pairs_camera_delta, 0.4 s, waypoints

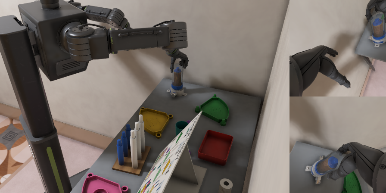R 169 -143 1391, 2 83 55, 81 -33 48, 67, tips 13 0 104, 20 78 105, 5 79 105, -8 34 55, -18 33 50. L -50 -266 1469, 3 83 56, -82 34 -46, 81, tips 13 11 103, 20 -89 104, 5 -89 105, -9 -34 56, -18 -32 50. Base. Camera 810, -3 -83 -55

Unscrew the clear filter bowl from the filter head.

R: position x=+0 y=-1 z=+1 rotation rx=+1.4 ry=+46.9 rz=+30.5 grip=-2 thumb thumb_x=+0 thumb_y=+2 thumb_z=+0 index index_x=+0 index_y=-3 index_z=+0 middle middle_x=+0 middle_y=-3 middle_z=+0 ring ring_x=+0 ring_y=+0 ring_z=+0 little little_x=+0 little_y=+0 little_z=+0 | L: position x=+0 y=+0 z=+1 rotation rx=-0.1 ry=+0.0 rz=+0.0 thumb thumb_x=+0 thumb_y=+0 thumb_z=+0 ring ring_x=+0 ring_y=+0 ring_z=+0 little little_x=+0 little_y=+0 little_z=+0 | base forward=+0 left=+0 turn_left=+0.0
